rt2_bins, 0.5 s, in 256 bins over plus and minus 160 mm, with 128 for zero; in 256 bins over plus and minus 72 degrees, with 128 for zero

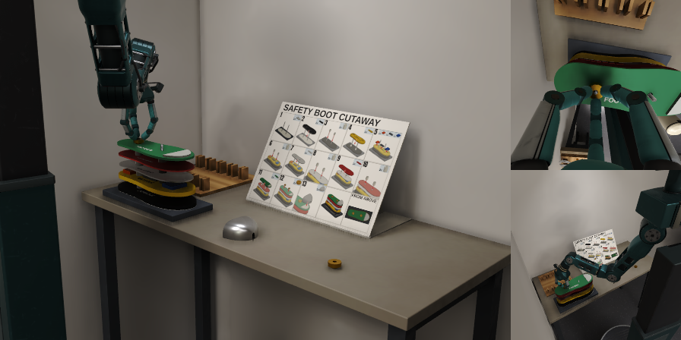R 325 402 247, -1 -1 -100, -16 -99 1, 14, tips 0 -16 152, 15 9 153, -12 7 152. Base. Camera -418 -1321 662, 53 80 -27, 84 -55 0

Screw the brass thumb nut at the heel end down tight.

0 128 128 131 128 128 234 228 128 128 128 128 128 128 129 128 127 128 128 128
